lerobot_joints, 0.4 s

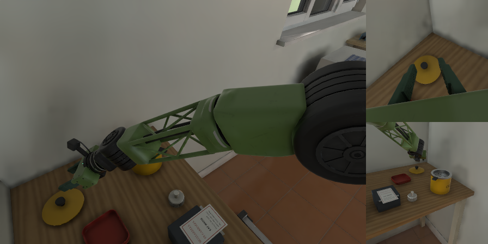R joints -3 53 73 84 19 83, 1214 136 126, 73 36 -58, 44 -90 0, 51. Torso joints 552. Base. Camera 746 299 660, 32 -69 -65, -90 -43 1
{"j1.pos": -2.9, "j2.pos": 52.7, "j3.pos": 72.7, "j4.pos": 83.9, "j5.pos": 19.1, "j6.pos": 82.6, "grip.pos": 49, "t1.pos": 552.0, "forward.pos": 0.0, "left.pos": 0.0, "turn_left.pos": 0.0}

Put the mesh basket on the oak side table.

{"j1.pos": 0.3, "j2.pos": 46.2, "j3.pos": 86.2, "j4.pos": 108.4, "j5.pos": 16.8, "j6.pos": 59.3, "grip.pos": 51, "t1.pos": 552.0, "forward.pos": 0.1, "left.pos": -0.1, "turn_left.pos": 0.0}
